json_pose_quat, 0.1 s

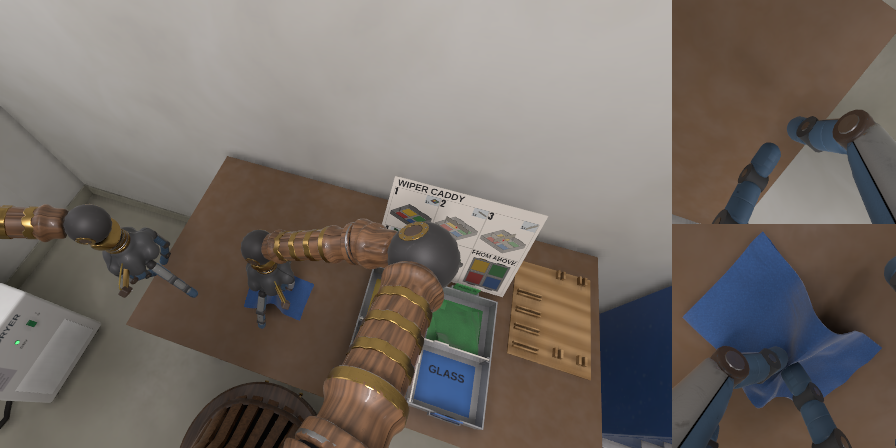R 531 16 58, 0 0 -100, -2 100 0, 0, tips 0 -9 179, 116 0 177, 0 10 179, -116 0 177. L 455 323 167, 8 -2 -100, -96 27 -9, 16, tips 0 18 179, 146 0 158, 0 -18 179, -146 0 157. Base. Camera 257 -259 1090, 45 15 -88, 31 -95 0
{"right": {"position": [0.531, 0.016, 0.058], "rotation": [0.000, -0.012, 1.000, 0.000], "gripper": 0.000, "thumb": [0.000, -0.009, 0.179], "index": [0.116, 0.000, 0.177], "middle": [0.000, 0.010, 0.179], "ring": [-0.116, 0.000, 0.177]}, "left": {"position": [0.455, 0.323, 0.167], "rotation": [0.027, -0.602, 0.798, -0.034], "gripper": 0.016, "thumb": [0.000, 0.018, 0.179], "index": [0.146, 0.000, 0.158], "middle": [0.000, -0.018, 0.179], "ring": [-0.146, 0.000, 0.157]}, "base": [0.000, 0.000, 0.000]}

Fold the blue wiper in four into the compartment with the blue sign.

{"right": {"position": [0.530, 0.016, 0.060], "thumb": [0.000, 0.021, 0.157], "index": [0.115, 0.000, 0.177], "middle": [0.000, -0.032, 0.144]}, "left": {"position": [0.455, 0.323, 0.166]}}
